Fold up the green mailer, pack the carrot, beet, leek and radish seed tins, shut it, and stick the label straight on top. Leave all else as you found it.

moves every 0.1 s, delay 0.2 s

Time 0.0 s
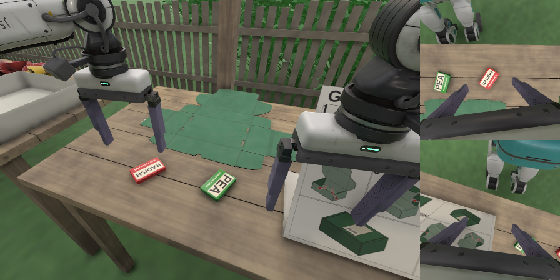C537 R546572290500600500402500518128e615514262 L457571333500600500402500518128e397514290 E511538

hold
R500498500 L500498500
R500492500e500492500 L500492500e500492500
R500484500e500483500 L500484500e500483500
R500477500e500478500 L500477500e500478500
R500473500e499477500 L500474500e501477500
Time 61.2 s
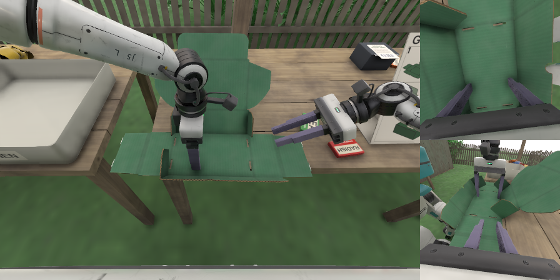C552 R553604323414550500501502600036e633555253 L493614325501600501500501400104e434508298 E500553

R508504450504499504500
R502506449504499503504
R496507450504499502500
R488507455504500501500
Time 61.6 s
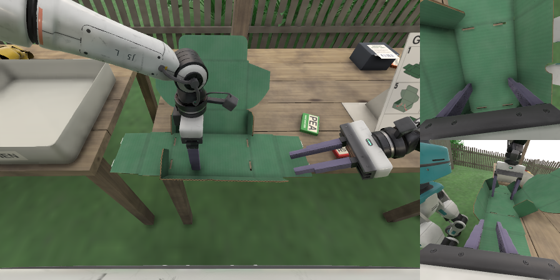C552 R557605300411546503501495600040e640542234 L493614325501600501500501400104e434508298 E500553

R472506472502500498500
R460505491500500494520
R470502508500500493500
R488499519500500494513
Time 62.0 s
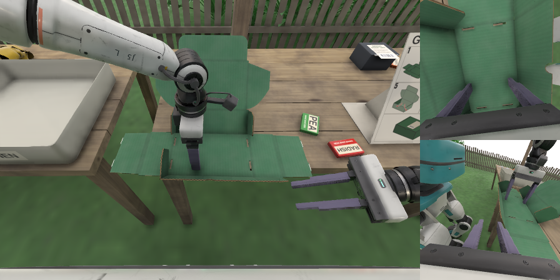C552 R546608287413549505501491600059e641537230 L493614325501600501500501400104e434508298 E500553

R496499524
R495499526500500501500
R492499526500500504500e495518518
R489498525500500505500
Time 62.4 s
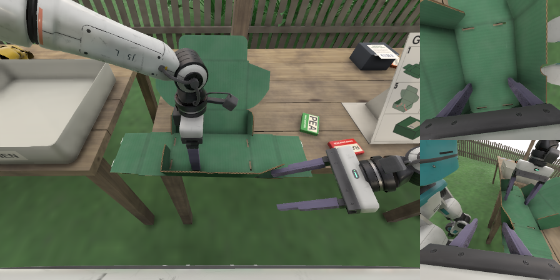C552 R542607296415553505500491600072e640544235 L493614325501600501500501400104e434508298 E500553

R483498521500500506500
R476500516500500507496
R473500511
R473500506500500501480
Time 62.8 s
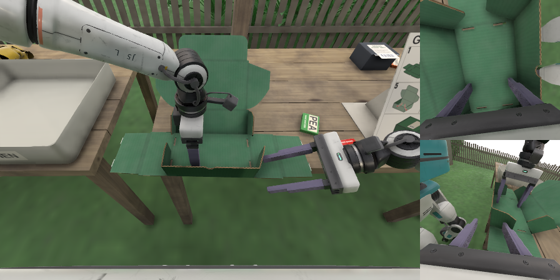C552 R536606304411546504500491600072e636553243 L493614325501600501500501400104e434508298 E500553

R477500503
R482501502500500500482
R485501501
R488500501500501500490
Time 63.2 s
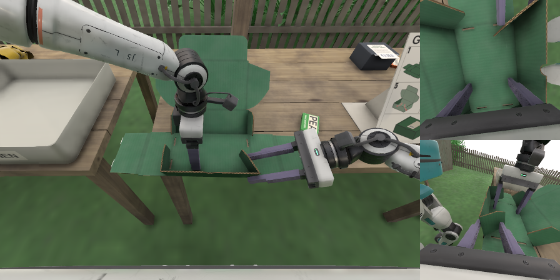C552 R525606306410544504500491600042e633558249 L493614325501600501500501400104e434508298 E500553

R492500500500501500487
R495501499499500500490
R497502498500499500490
R499501499500500500492
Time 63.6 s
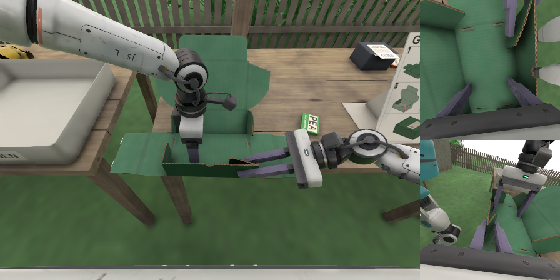C552 R521606305410544504501491600016e632559250 L493614325501600501500501400104e434508298 E500553

R500501500500501500487
hold
hold
R500501504500499500515
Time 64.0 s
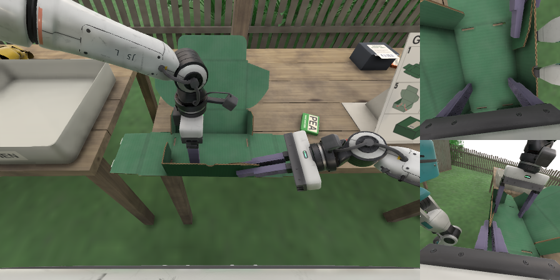C552 R521606304410544506502491600009e633559249 L493614325501600501500501400104e434508298 E500553

R500500506500499500527
R501500509
R504500511
R517499508501500499500
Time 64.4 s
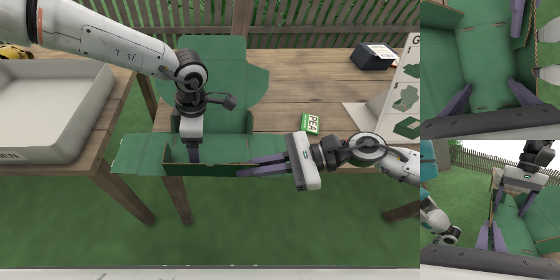C552 R521606305410544505502492600012e632559250 L493614325501600502500502400104e434508298 E500553

R532498502500500496500
R544497499499501495500
R548496499497502495494
R540496497492506497500
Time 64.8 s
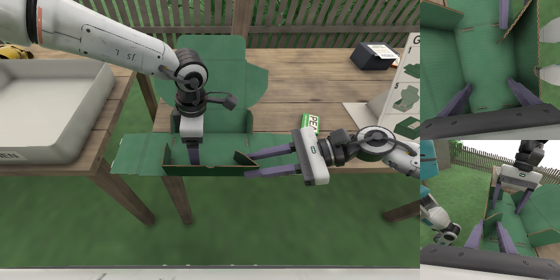C552 R530605307412547506502491600036e636553245 L493614325501600501501501400104e434508298 E500553

R528497496488509500490
R518498495487510503500
R513498495486511504495
R510498496486511504500
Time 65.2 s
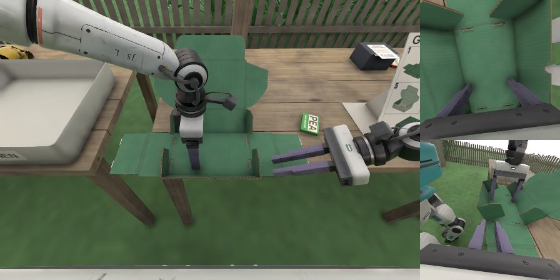C552 R546603306414550509512504599026e639545237 L493614325501600501501501400104e434508298 E500553

R509498496486511504496
R509499495486511504500
R509499496486511504495
R509499496486511504500
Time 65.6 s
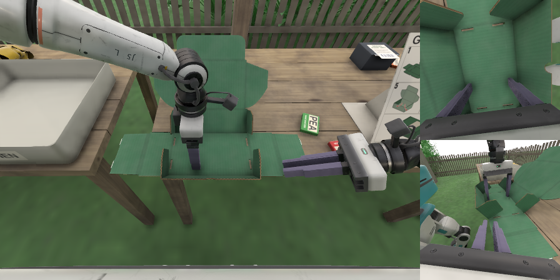C552 R551602303413547514530528591017e641539232 L493614325501600501501501400104e434508298 E500553

R508498496487511504497
R508499496487511504500
R508500496486511504500
R507501496486511505500
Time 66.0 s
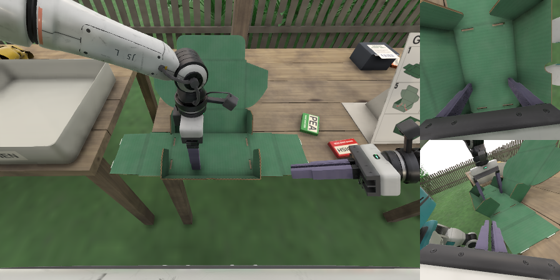C552 R555601301413545519542548577008e641534228 L493614325501600501501501400104e434508298 E500553

R507502497487511504500
R506503497487511504500
R506504497486511504492
R506505497486511504500
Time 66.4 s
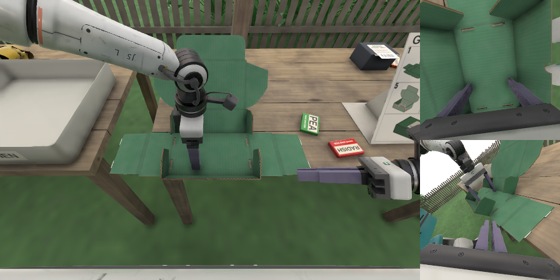C552 R558601299414544525550565557008e641529225 L493614325501600501501501400104e434508298 E500553

R505506497487511504500
R504508498487511504500
R504508498486511504500
R503509498486511504500
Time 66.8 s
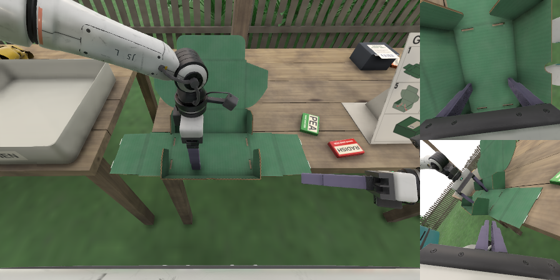C552 R560604297416544531553578534000e641526224 L493614325501600501501501400104e434508298 E500553

R503510498486511504500
R503511499487511504500
R502512499487511504500
R502514499487512504500
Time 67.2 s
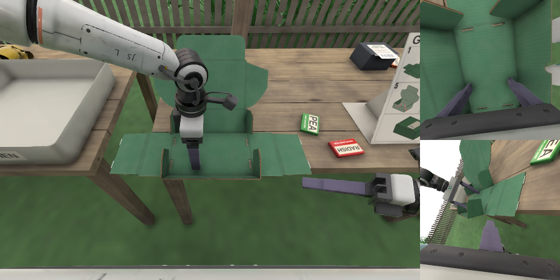C552 R562608296419546536551585507000e641525223 L493614325501600501501501400104e434508298 E500553

R502518500488512504500
R500528504492513504500
R498536510495513503500
R499526520498510501500
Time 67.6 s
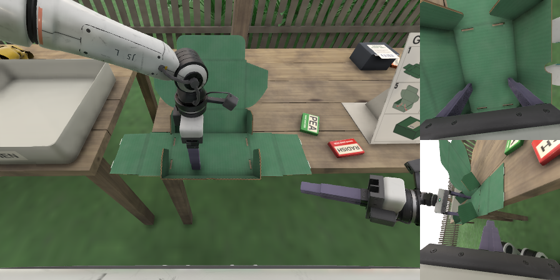C552 R562616296423547543545588484000e641529225 L493614325501600501501501400104e434508298 E500553

R500509527500506500500
R502485520500503500500
R503466510500500500527
R499458506500495499500
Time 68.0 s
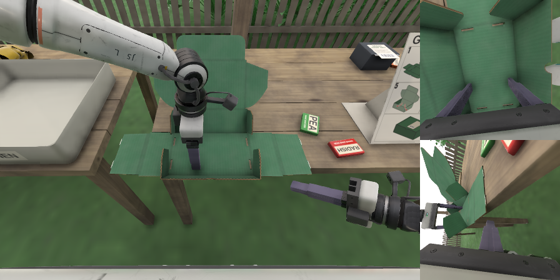C552 R562620305427546550541588478000e641535228 L493614325501600501500501400104e434508298 E500553

R494459508499490499540
R490468509499485498540
R488478510499482498540
R485486513499482498540
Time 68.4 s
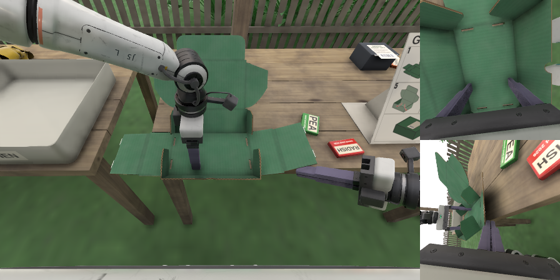C552 R560603307422549539546587483034e641528226 L493614325501600502501502400104e434508298 E500553

R482489515499482497532
R474485518499483495500e493542534
R471484518499487493493e489534538 Le507498500
R491495508500496497500
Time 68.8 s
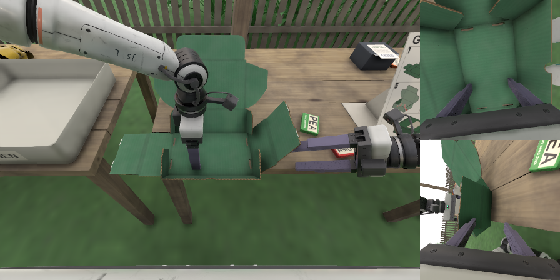C552 R551597313417553515553585496084e639545237 L493614325501600501501501400104e434508298 E500553

R516510494500505503476
R527518488500510505500
R526521489500511504460 L499511499
R524524491500511503470 L499492499
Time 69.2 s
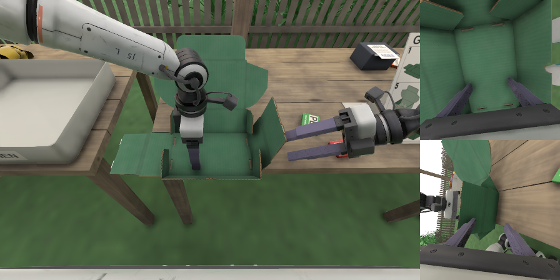C552 R553597313417553516553584496067e640543235 L493614325501600501501501400104e434508298 E500553

R521524492501511502500 L500469499504500501504
R513515495501508501500 L501449501504501500500
R504505498500503500500 L498446500502501500512
R500501500 L485458505500501500500
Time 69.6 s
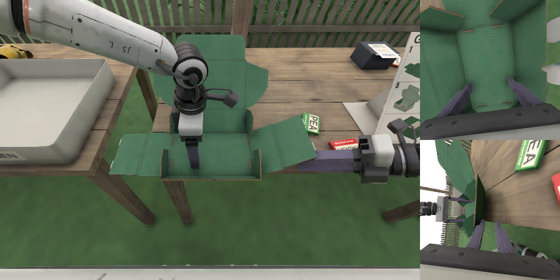C552 R562607309418550530548587488030e641534229 L493605324500600504500504400105e432500294 E500553

L470471511498501500510
L458484516496501500500e470500491
L456494517496500500500e473504493
R500501500 L472500510
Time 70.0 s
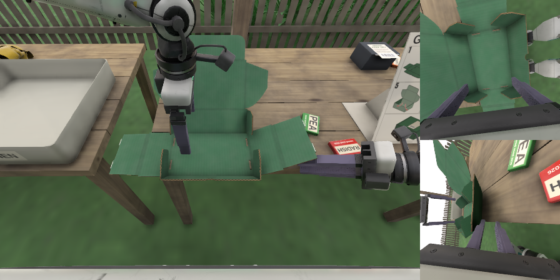C552 R563607309419550531548587487030e641534229 L481587328500600502498502400127e421496289 E500553

L490501503
hold
hold
hold
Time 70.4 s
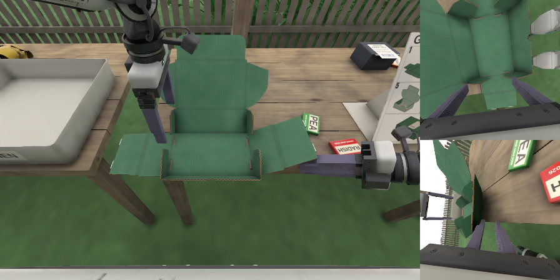C552 R563607309419550530548587487030e641534229 L474587331500600500499500400127e416497288 E500553

hold
R500500499 L501500500
L501500499
hold
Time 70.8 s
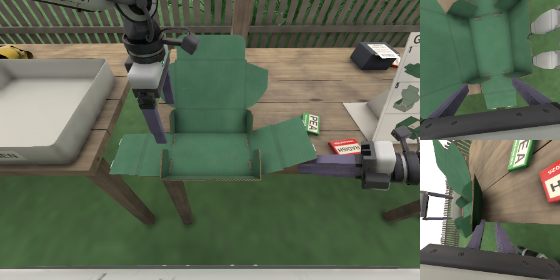C552 R563607309419550530548587487030e641534229 L474587331500600500499500400127e417497288 E500553

hold
hold
L501507499497501500500
L501513498495502500500
L501513499492501500500
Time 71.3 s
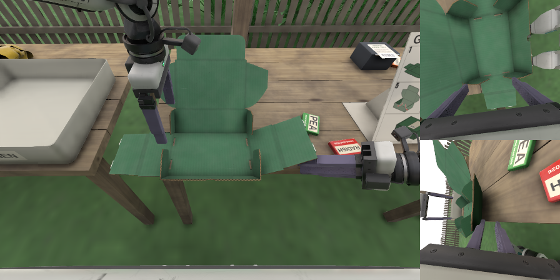C552 R563607309419550530548587487030e641534229 L474588331500600499498499400127e417498289 E500553

L501509498491500500500
L500504493494500500500
L499504485
L498505481
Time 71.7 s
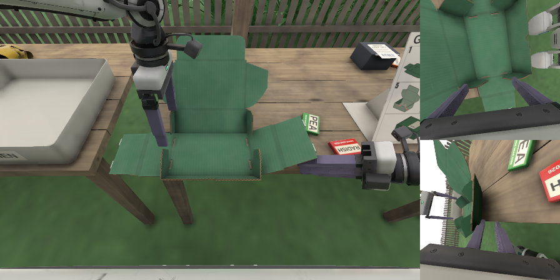C552 R563607309419550530548587487030e641534229 L475591330500599489497489401127e419502291 E500553

L498506482500500501497
L498510487506500501500
L499512493511500500472
L499511495507500499500
